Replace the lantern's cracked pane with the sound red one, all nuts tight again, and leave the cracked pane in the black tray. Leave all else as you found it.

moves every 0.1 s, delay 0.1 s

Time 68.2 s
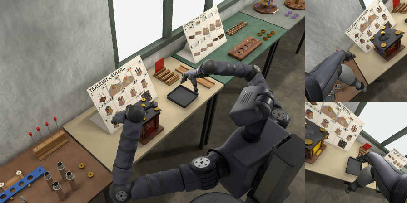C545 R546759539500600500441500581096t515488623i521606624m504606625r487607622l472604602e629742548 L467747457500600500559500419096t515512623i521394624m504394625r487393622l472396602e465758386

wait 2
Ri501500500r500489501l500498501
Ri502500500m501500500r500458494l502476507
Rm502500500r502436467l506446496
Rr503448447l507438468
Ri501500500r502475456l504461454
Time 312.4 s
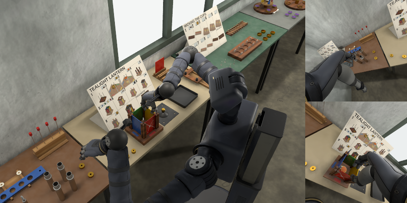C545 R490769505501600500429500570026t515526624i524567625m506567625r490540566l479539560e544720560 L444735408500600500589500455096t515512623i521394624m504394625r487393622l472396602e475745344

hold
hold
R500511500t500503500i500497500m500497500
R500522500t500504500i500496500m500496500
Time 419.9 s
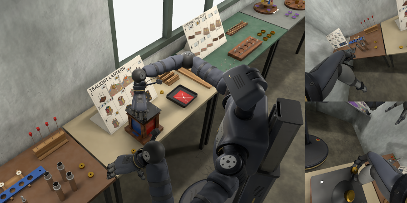C545 R483774498500600501499501400019t515530624i524565625m506564626r490541565l479539559e545732566 L472734390500600500597500474096t515512623i521394624m504394625r487393622l472396602e514746334

R500500500500543500500m500493497r500500497e523481516
R500499501499544501500m500494498r500500497l501500498
R500499501499542501500l501501498e516475507
R500500500500541500500r500500497l501501498
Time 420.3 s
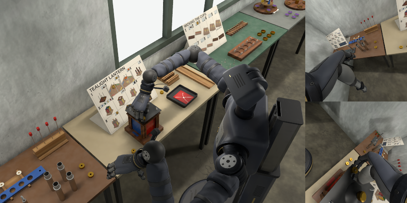C545 R483774498500600501446501416017t515531624i524564625m507563625r490540562l479539556e553726572 L472734390500600500597500474096t515512623i521394624m504394625r487393622l472396602e515745334

R500499500500540500500m499494498l500500498
R500499500500540500500r500501497l500500498e496479492
R500500500500542500500
R500500500500546500500r500501498l500501498
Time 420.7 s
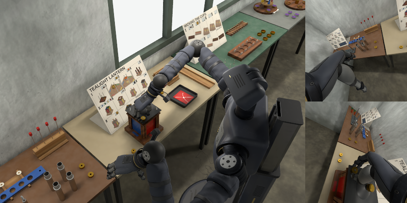C545 R484774498500600500408501461017t515531624i524564625m506563625r490540559l479540554e555717571 L472734391500600500597500474096t515512623i521394624m504394625r487393622l472396602e514746334

R500500500500549500500e474486475
R499500501500552500500
R499500501501553500500t500511497m500496499r500501499l500501499e467486461
R499500501501554500500
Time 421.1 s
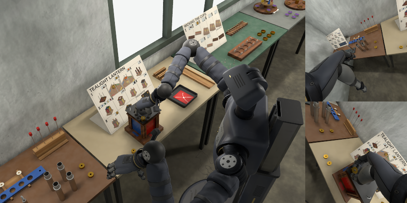C545 R484774498500600499405501531017t516531624i524563625m506562624r490541557l479541552e545711561 L472734390500600500597500474096t515512623i521394624m504394625r487393622l472396602e514745334

R500500501501555500500e470495459
R500500501500555500500r499501499e476485455
R500500501500555500500e482480454
R500500501500555500500e484491460
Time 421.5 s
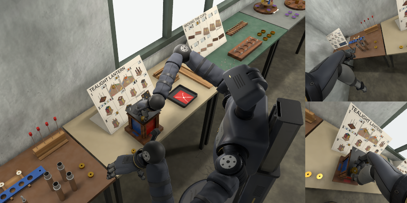C545 R484774497500600500448500585017t515530624i523563625m506562625r490542556l478541551e532706543 L472734390500600500597500474096t515512623i521394624m504394625r487393622l472396602e514745334

R500500502500552499500e488496467
R500500502500542499500e492495474
R500500502500531499500e496494481
R500500502499517500500
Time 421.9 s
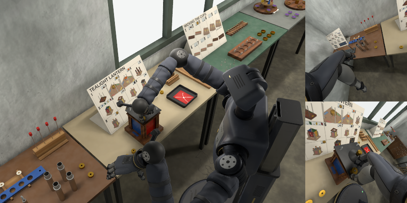C545 R483774497500600501528499596017t513530624i523562625m506561625r490543556l478542551e527703528 L472735390500600500597500474096t515512623i521394624m504394625r487393622l472396602e514746334

hold
hold
R500500501500500500500
hold
